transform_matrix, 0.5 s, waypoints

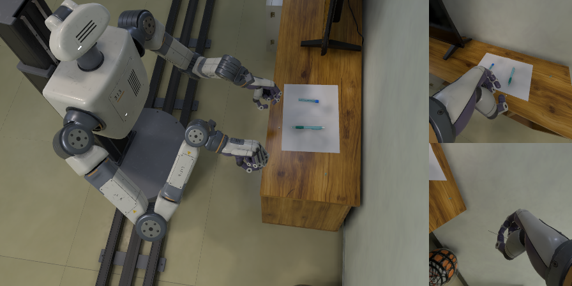R 594 -101 700, 58 -41 -71, 79 51 34, 0, tips 17 41 106, 19 52 108, 7 45 62, -10 42 56, -22 41 51. L 538 193 573, 37 -43 -82, -62 -77 13, 8, tips 18 -31 106, 18 -63 108, 6 -43 74, -10 -40 66, -21 -39 60. Base. Camera 757 -555 1856, -25 39 -89, 93 34 -12
right matrix: -0.223 0.787 0.576 0.594 0.752 0.515 -0.412 -0.101 -0.621 0.341 -0.706 0.700; gripper: 0.000; thumb: 0.017 0.041 0.106; index: 0.019 0.052 0.108; middle: 0.007 0.045 0.062; ring: -0.010 0.042 0.056; little: -0.022 0.041 0.051
left matrix: 0.688 -0.622 0.375 0.538 -0.463 -0.773 -0.434 0.193 0.560 0.125 -0.819 0.573; gripper: 0.008; thumb: 0.018 -0.031 0.106; index: 0.018 -0.063 0.108; middle: 0.006 -0.043 0.074; ring: -0.010 -0.040 0.066; little: -0.021 -0.039 0.060
base: 0.000 0.000 0.000

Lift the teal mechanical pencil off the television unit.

right matrix: -0.223 0.786 0.577 0.594 0.752 0.515 -0.411 -0.101 -0.620 0.342 -0.706 0.700; thumb: 0.018 0.047 0.104; index: 0.020 0.046 0.105; little: -0.021 0.041 0.052
left matrix: 0.959 -0.138 0.250 0.603 -0.111 -0.987 -0.119 0.206 0.263 0.086 -0.961 0.552
